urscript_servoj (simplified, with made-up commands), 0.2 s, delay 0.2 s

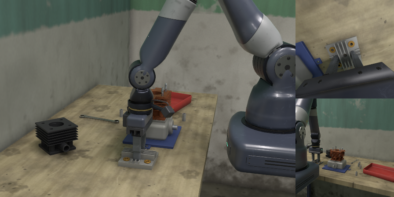R joints -15 46 107 -1 27 17, 415 93 785, 1 0 -100, 3 100 0, 41. Torso joints 490. Base. Camera 203 1101 1238, 18 -94 -27, -98 -20 3
servoj([-0.2584, 0.7961, 1.8733, -0.0123, 0.4665, 0.2997])
rq_move(161)
set_torso([0.490])
set_base([0.000, 0.000, 0.0000])

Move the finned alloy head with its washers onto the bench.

servoj([-0.2587, 0.7721, 1.8747, -0.0086, 0.4884, 0.2964])
set_base([0.000, 0.000, -0.0001])
